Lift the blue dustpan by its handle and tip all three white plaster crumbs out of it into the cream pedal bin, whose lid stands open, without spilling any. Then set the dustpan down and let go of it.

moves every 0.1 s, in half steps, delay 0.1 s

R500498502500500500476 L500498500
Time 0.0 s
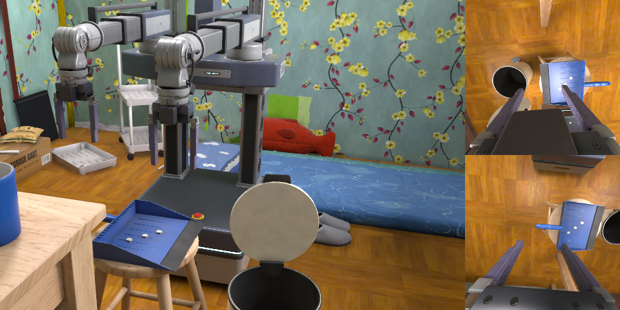C521 R405599526500600500598500478080e409536551 L471599487500600500402500522080e477536511

R503498505500504498500 L516498500498498500500
R506498512504510493500 L539498499496494499500
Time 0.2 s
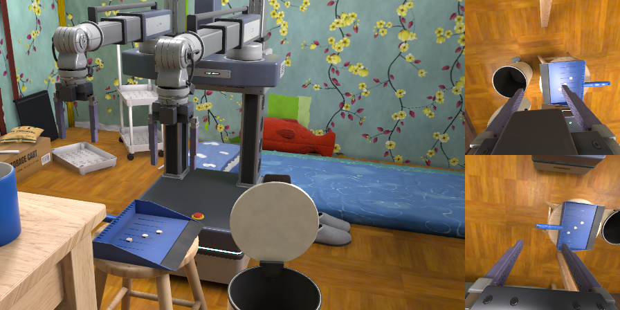C521 R405599526500600500598500478080e409536551 L471599487500600500402500522080e477536511

R510496517507516487500 L570496500492490498500
R513494522510520484500 L592496501488488497500
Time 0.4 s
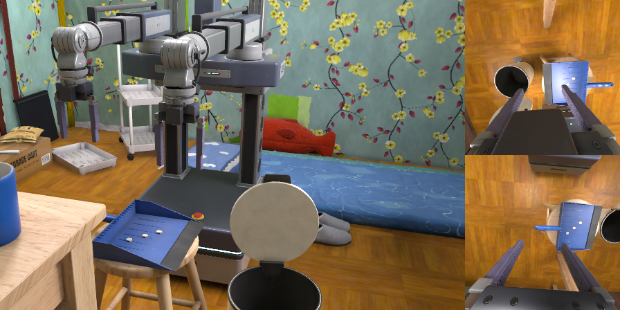C521 R406599527503600502597497474075e408536551 L476599486500600498402501519080e480536512

R517494524512524482500 L608496503486486497500
R519492525512526482500 L612494506486486497500
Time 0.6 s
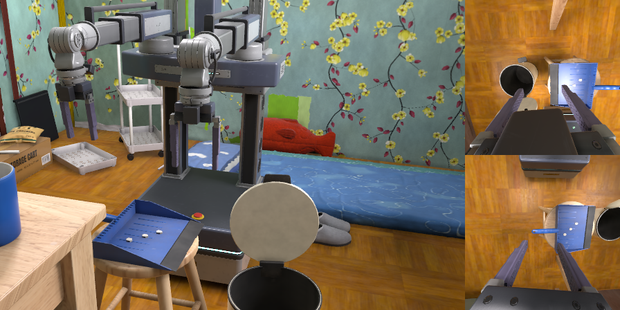C521 R407598529509599505594493467057e406536551 L486599486502600494401502515080e487536514

R519490523513528480500 L611494508487486495500
R520488521513526480500 L610494511487486495500
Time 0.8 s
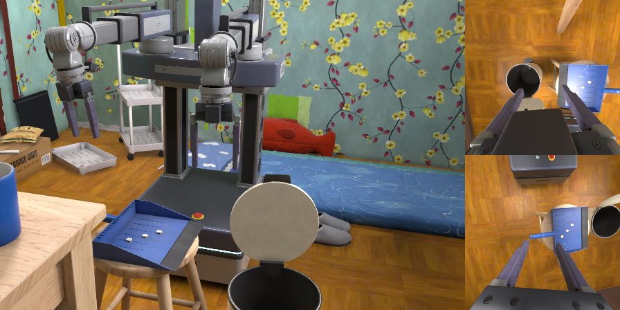C521 R409598532516598508590489458056e404536552 L497598487503599490401504510080e496536518

R519486517513526480500 L609492515487484495500
R519484515511526480500 L610492520486484497500
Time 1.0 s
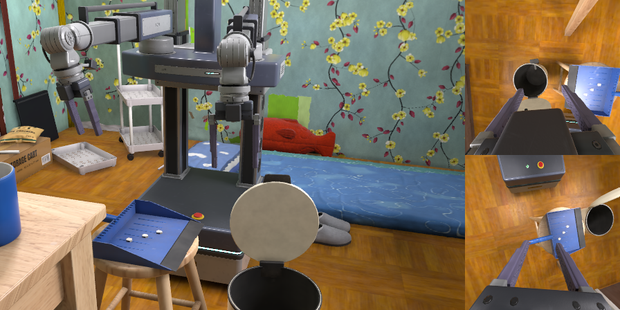C521 R411597534523597511585485449056e402536552 L509598488505599485400506505080e504536521

R520482513511526480500 L608490523486484497500
R520480513513526480500 L607490525486484497500
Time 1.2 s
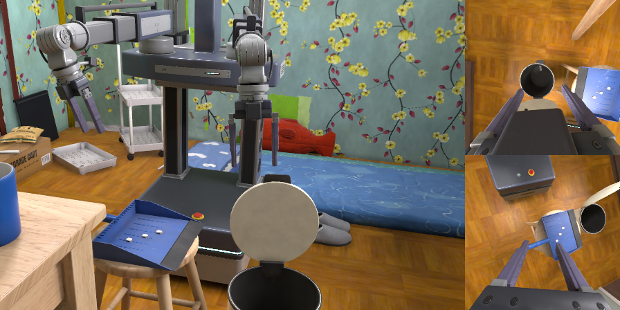C521 R413595535531594512578482441056e400536552 L520597490507598481400507499080e513536526

R519478508513526480500 L604490529485484494500
R519478507513528480500 L606488531485484494500
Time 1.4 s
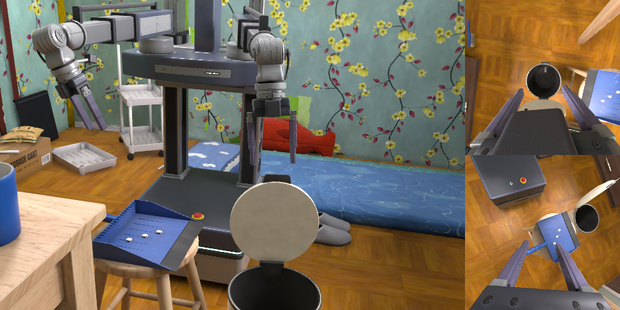C521 R415593536538592513571480433056e397536553 L530597492509597477401508493080e521536531

R518476504513528480500 L604488537485484494500
R518474504512526482500 L604486539487484495500
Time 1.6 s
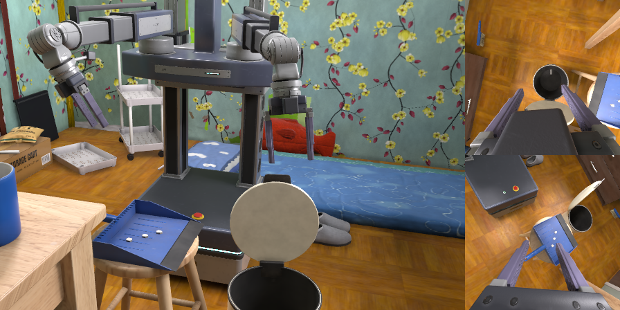C521 R417591537546588512563478425056e395536553 L541596496512595472401509487080e528536537

R514474501510526482500 L601486544485484494500
R515472497511526480500 L598484546484484496500
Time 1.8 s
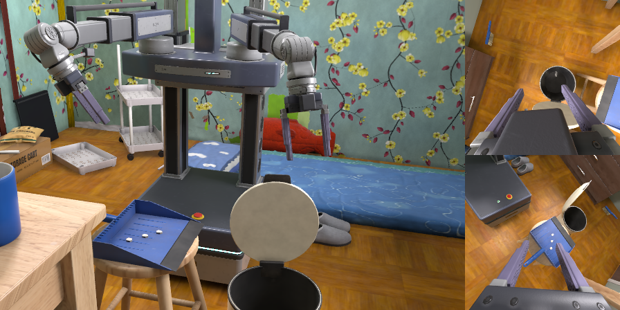C521 R418589537551585512556478420056e393536554 L549595499515594469402509482080e535536543

R512470494511526480500 L597484551484482496500
R512470493513526480500 L596484553485482494500
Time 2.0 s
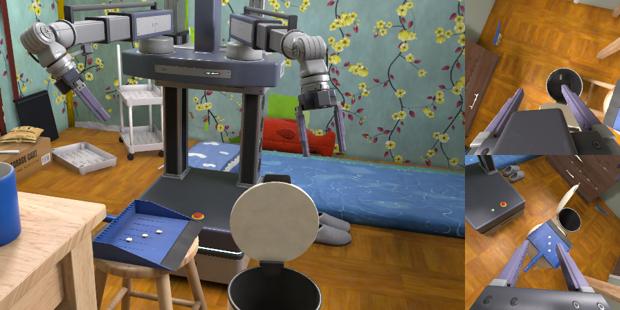C521 R420587537557581510547477415056e391536554 L559594503518592465403510476080e542536550

R510470492513526480500 L593482559485482494500
R509468490513526480500 L591480560485482494500
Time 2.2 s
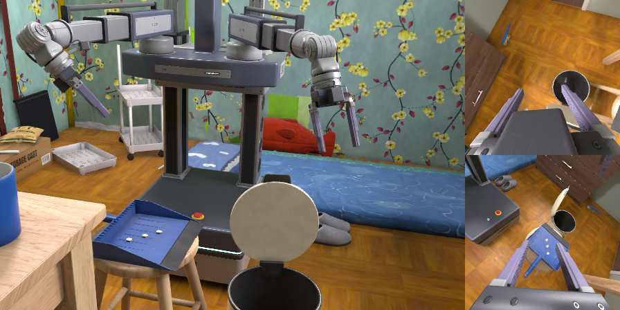C521 R421584536565576508535479409056e388536555 L571592510522589461406510468080e548536557

R505466487511526480500 L587480566484482496500
R504468484511526480500 L584480569482482496500
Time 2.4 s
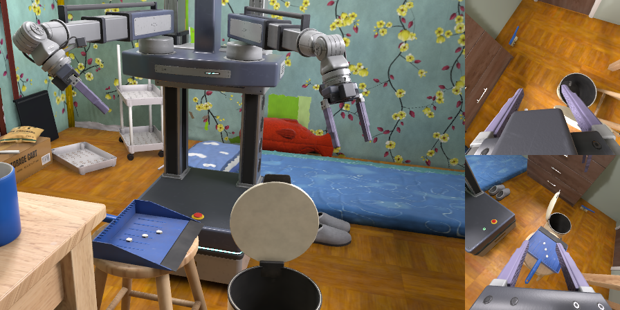C521 R422581535569572505528480406056e386536555 L578591515525587458407509463080e553536564

R502466484511528480500 L582478573483480494500
R500466482513528480500 L579476576483480494500
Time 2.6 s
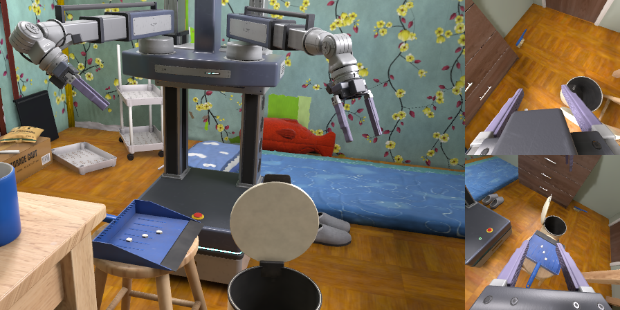C521 R422577533575566501515483403056e384536556 L589588523530584454411507456080e558536572

R496466481513526480500 L574476579483480494500
R497466479512526482500 L571476582483480494500
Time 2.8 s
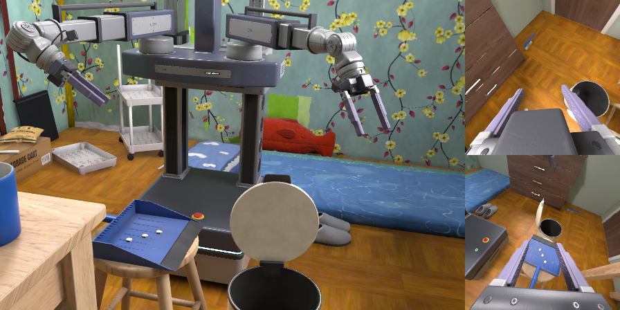C521 R422574531579561496505487401056e382536557 L597586531535580451414506449080e562536581

R493468478510526482500 L567476583483480494500
R491468475510526482500 L563474589483480494500
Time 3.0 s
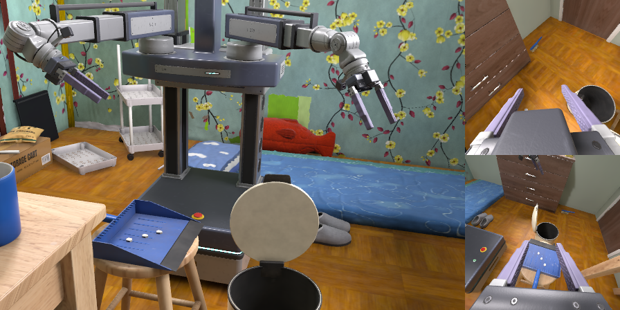C521 R422572529582557492498490400056e380536557 L602585537538578450417505444080e564536589

R490470479510522484500 L553476580485482494500
R490474481509520486500 L539478569486484497500
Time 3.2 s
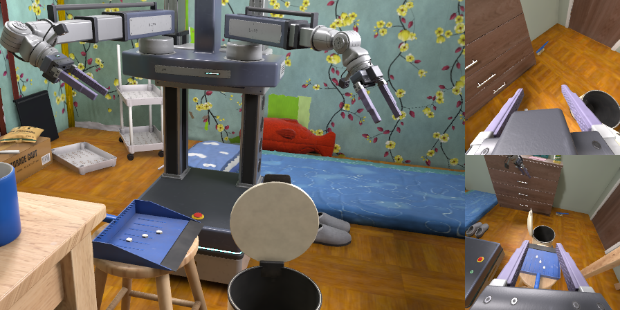C521 R421568526585551486486496401056e378536558 L610582548544573448422502437080e566536598

R493482488506512491500 L525486543492490498500
L511492521
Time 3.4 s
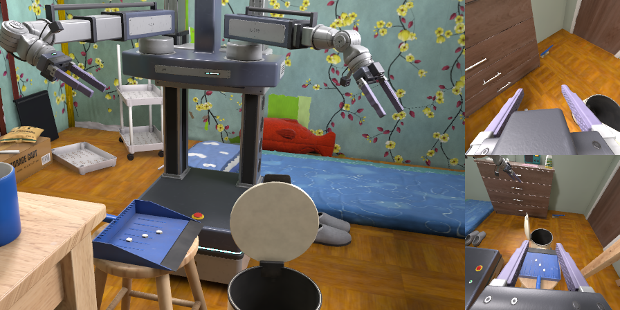C521 R420566524586548482479500402056e376536559 L614580554548570447425500433080e567536605

hold
hold
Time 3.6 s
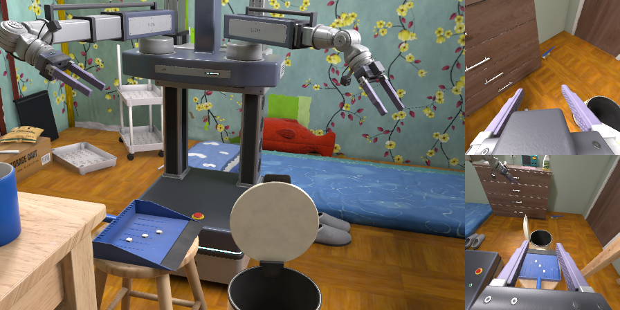C521 R420565524586547481479500402056e375536559 L615580556548569446426500433080e568536608

hold
R500500500 L498500500
R500506500e501506502 L498506500e498506500
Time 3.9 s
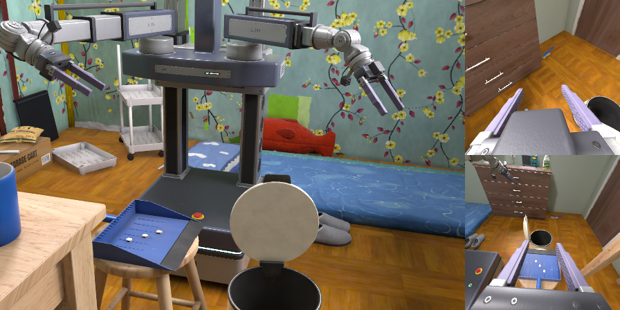C521 R420565524586547481479500402056e375536559 L615580556548569447426500433080e567536608

R500514500e501516502 L500514500e498516500
R500524500e500528502 L500524500e500528500
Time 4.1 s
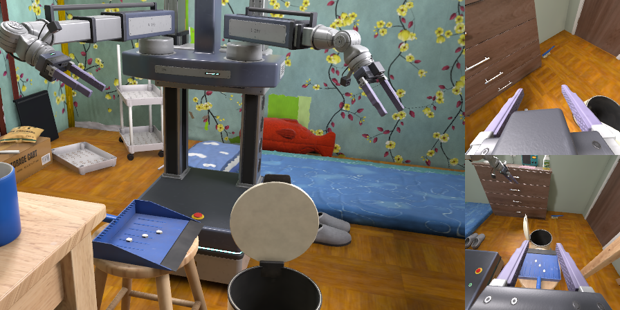C521 R420566524586547481479500402056e376536559 L615580556548570447426500433080e567536607

R500534500e500536502 L500532500e500536500
R500542500e501542502 L500542500e500542500
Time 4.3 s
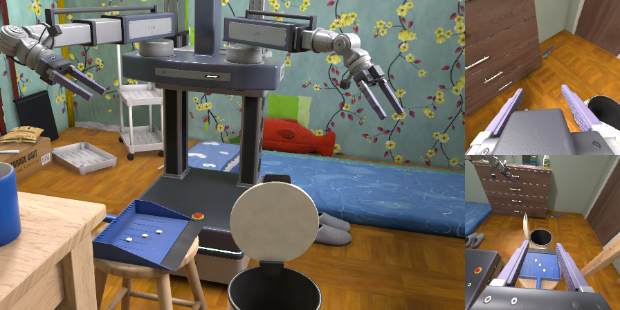C521 R420569524586547481479500402056e376539559 L615583556548570447426500433080e568539607

R498550501e501546502 L500548502e500546498
R498556501e503548503 L500554502e503548497
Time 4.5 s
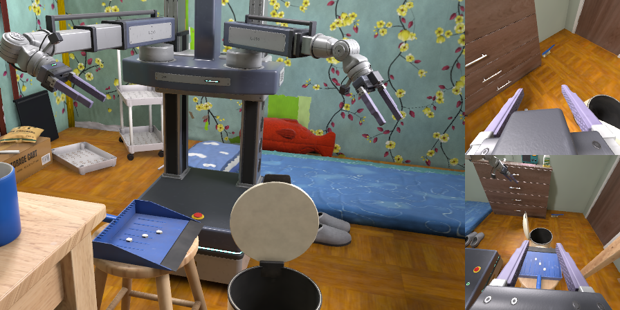C521 R420574524586547481479500402056e376543559 L615588556548570447426500433080e568543607

R500558500e503548503 L500558500e503548495
R500554500e504548501 L500554500e503548497
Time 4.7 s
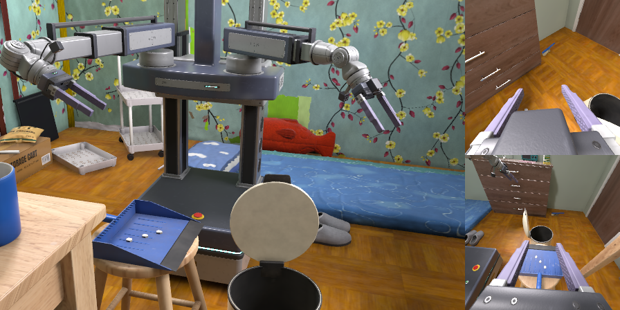C521 R420578524586548481479500402056e376548559 L615592556548570447426500433080e568548607

R500552500e501546502 L500552500e500546498
R500552502e501548502 L498552501e500548500
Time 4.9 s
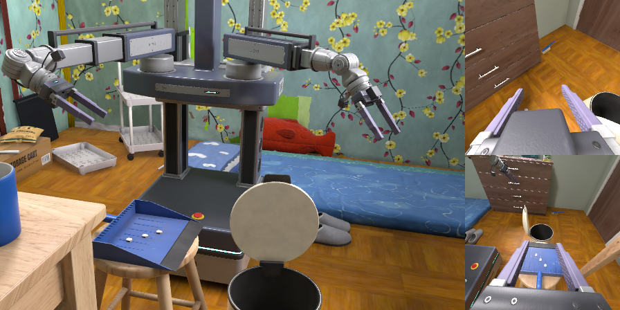C521 R420585524585549482479500402056e376553559 L615599556547571448426500433080e568553607

R500552500e501548502 L500552500e500548498
R500552500e501548502 L500552500e500548498
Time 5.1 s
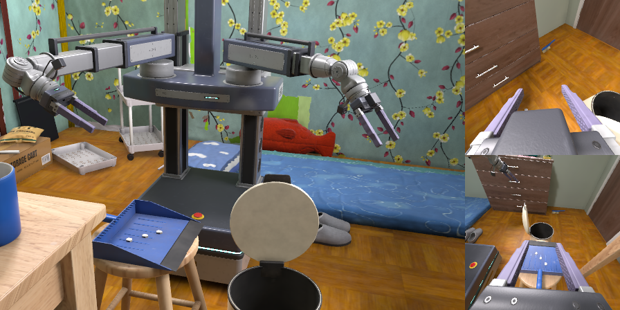C521 R420590524585549482479500402056e376558559 L615604556547571448426500433080e568558607

R498550500e500546502 L500550500e500546498
R500550502e501548502 L500552500e500548500
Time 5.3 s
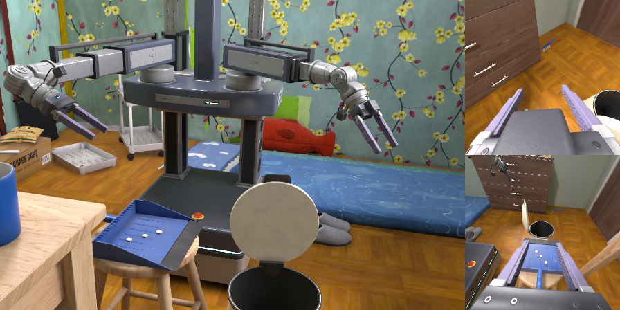C521 R420595524585549482479500402056e376563559 L615609556547571448426500433080e568563607

R500552500e501548502 L500552500e500548498
R500552500e501548502 L500552500e500548498
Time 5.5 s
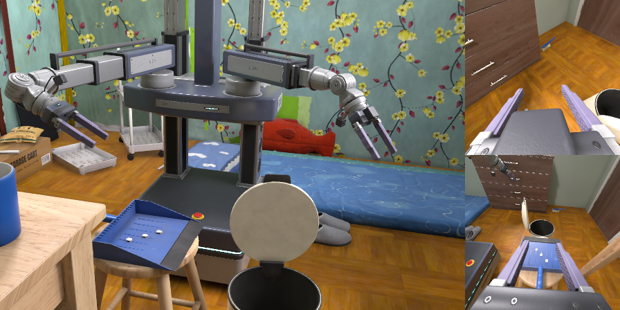C521 R420600524585548482479500402056e376568559 L615614556547571448426500433080e568568607

R498552500e501546502 L498552501e498546500
R498552501e501546502 L498552500e500546500
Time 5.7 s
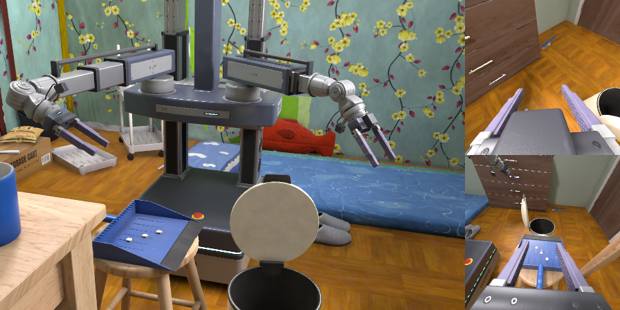C521 R420605524585549482479500402056e376573559 L615619556547571448426500433080e568573607

R500550500e501546502 L500552500e500546498
R500550500e501548502 L500552500e500548498
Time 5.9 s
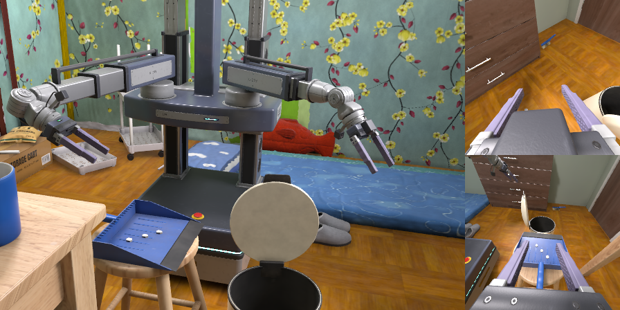C521 R420610524585549482479500402056e376578559 L614624556547571448426500433080e568578607

R500550500e501548502 L500550502e500548500
R500552502e501548502 L500552500e500548500
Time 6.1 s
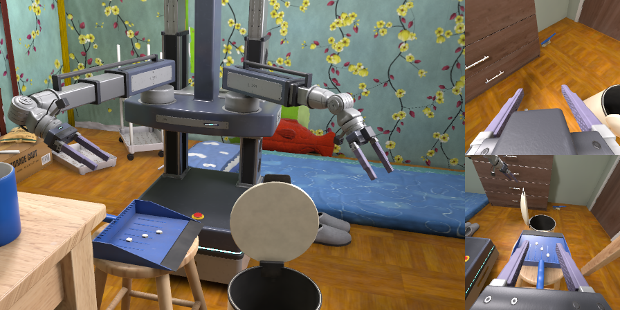C521 R420615524585549482479500402056e376583559 L615629556547571448426500433080e568583607

R500550500e501548502 L500550500e500548500
R500550500e501548502 L500552500e500548498
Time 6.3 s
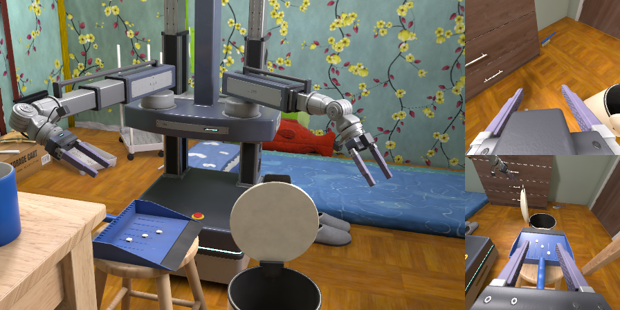C521 R420620524585549482479500402056e376588559 L615634556547571448426500433080e568588607

R500552500e501546502 L500552500e500546498
R500550502e501548502 L500552500e500548500
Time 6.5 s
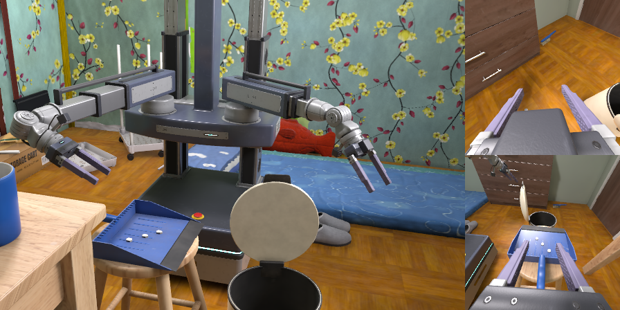C521 R420625524586548482479500402056e376593559 L615639556547571448426500433080e568593607

R500552500e501548502 L500552500e500548500
R498550500e500548502 L500550502e498548500
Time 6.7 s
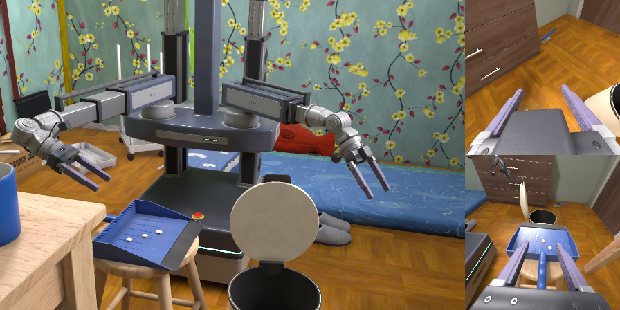C521 R420630524586548482479500402056e376598559 L615644556547571448426500433080e568598607

R498550500e500548502 L500550502e498548501
R500544500e499548504 L500544500e497548503
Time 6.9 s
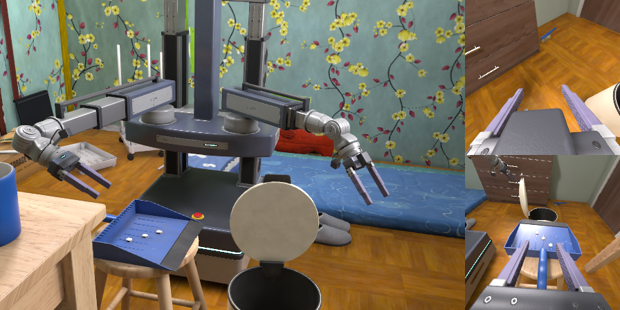C521 R420635524586548482479500402056e376603559 L615649556547571448426500433080e568603607

R500536500e497544503 L500536500e495544503
R500526500e499532504 L498526500e495532503
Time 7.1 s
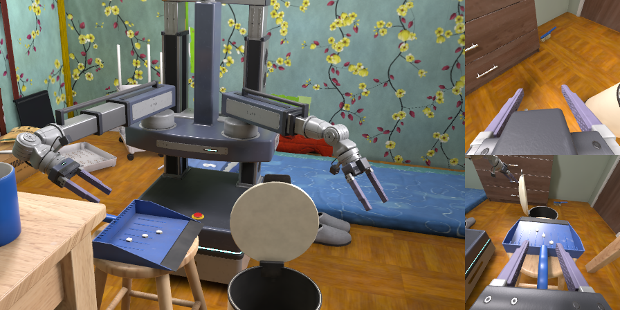C521 R420639524586548481479500402056e376608559 L615653556548570447426500433080e568608607

R500516502e499520504 L498516500e498520501
L500506500e498508500
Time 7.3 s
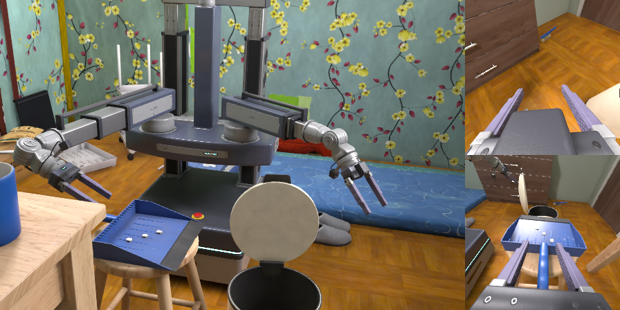C521 R420642524586547481479500402056e376612559 L614656556548570447426500433080e568612607

R500500500 Le500502500
hold
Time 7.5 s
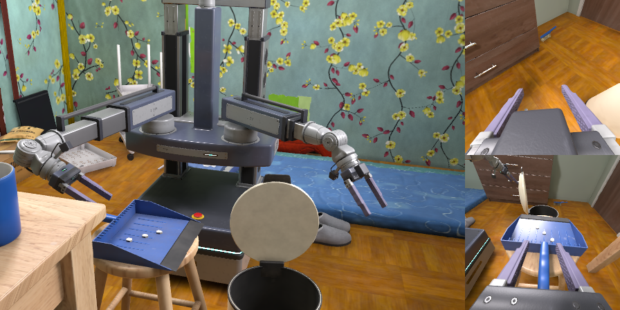C521 R420642524586547481479500402056e376613559 L615656556548570447426500433080e568613607

hold
hold
R503516497502502509490
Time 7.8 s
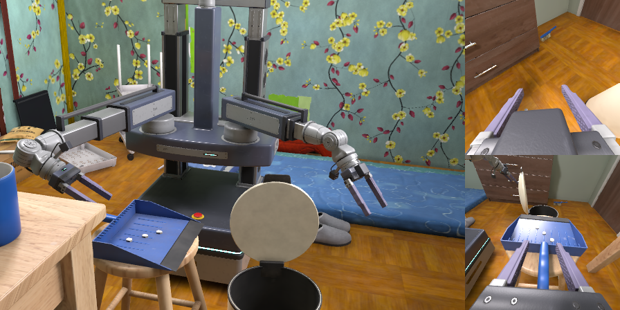C521 R420642524586547481479500402056e376612559 L615656556548570447426500433080e568612607

R506534493504502517500
R508544492505500524500
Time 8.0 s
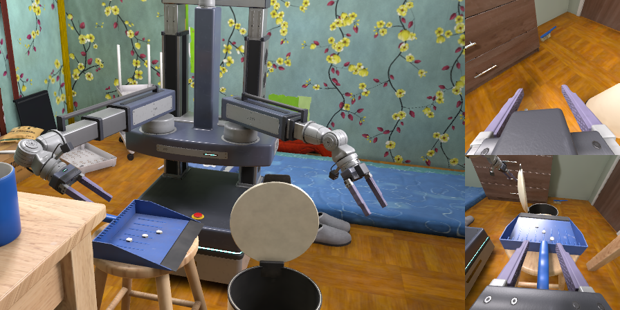C521 R420644523584551481478500402056e376612559 L615656556548570447426500433080e568612607

R506544491505500524500
R506538493503500521500
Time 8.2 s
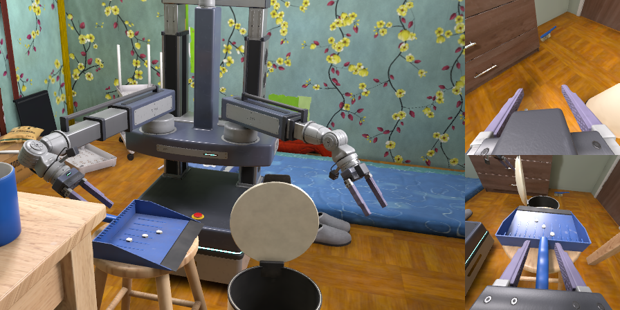C521 R421647523581556482478500402051e379612558 L615656556548570447426500433080e568612607

R503530495502502517500
R503516497502500511500
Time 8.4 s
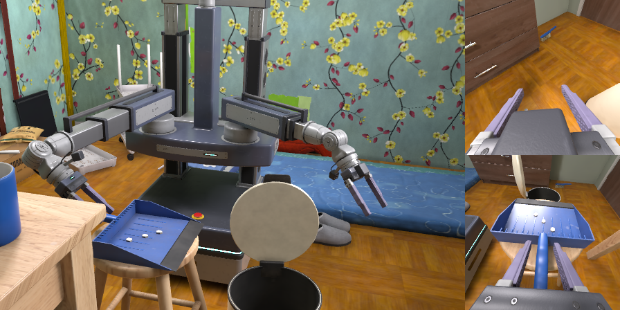C521 R422652522576562483478500402046e382612556 L615656556548570447426500433080e568612607

R500506500
R500500500500500500500
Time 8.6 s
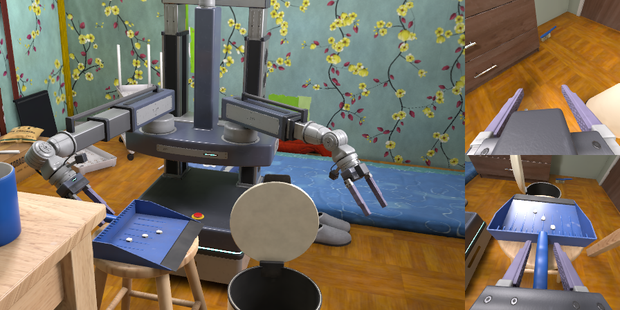C521 R422654522573566483478500402046e384612556 L615656556548570447426500433080e568612607

R500498500500500500460
R500498500500500500460
R500498500500500500460
